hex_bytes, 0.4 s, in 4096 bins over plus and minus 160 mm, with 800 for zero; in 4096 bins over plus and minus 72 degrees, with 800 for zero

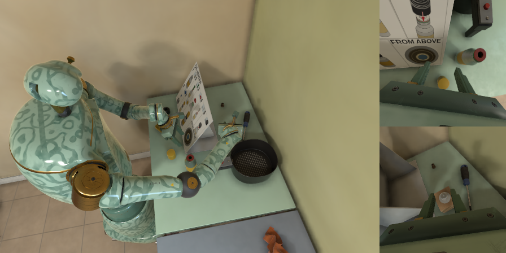R 131 943 667, 9 64 76, 99 -1 -11, 38. L -120 934 587, 42 90 -11, -13 -6 -99, 60. Base. Camera 1071, -6 82 57, 100 8 0

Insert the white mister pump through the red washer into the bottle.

74C7EE972800800800A79800800800800800800751800800800
